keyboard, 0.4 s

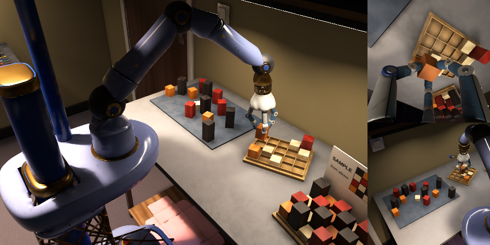R 282 687 955, 10 99 -8, 83 -13 -54, 37, tips 0 -25 145, 25 13 145, -24 13 146. Base. Camera 817, -1 57 82, 100 2 0

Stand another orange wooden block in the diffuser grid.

> d65 f19 s67 q2 x15
